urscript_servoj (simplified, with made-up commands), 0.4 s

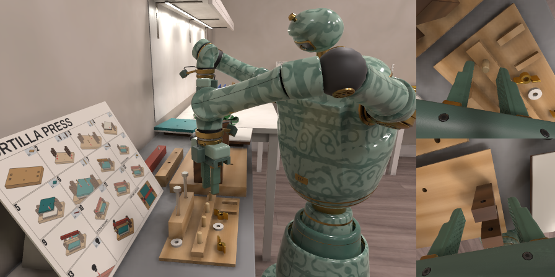R joints 150 64 -114 128 -102 114 -122, 390 -278 181, 1 0 -100, -58 -81 0, 56. L joints 125 14 -120 83 -88 84 -141, 555 72 60, -1 1 -100, -8 100 1, 30. Torso joints 226. Base. Camera 884 686 397, -45 -85 -29, -88 47 -1
right: servoj([2.6135, 1.1229, -1.9979, 2.2253, -1.7785, 1.9863, -2.1342])
right: rq_move(125)
left: servoj([2.1830, 0.2464, -2.0943, 1.4555, -1.5411, 1.4631, -2.4554])
left: rq_move(185)
set_torso([0.226])
set_base([0.000, 0.000, 0.0000])

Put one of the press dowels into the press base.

left: servoj([2.1559, 0.2464, -2.0995, 1.4511, -1.5509, 1.4382, -2.4442])
set_base([0.000, 0.000, -0.0003])
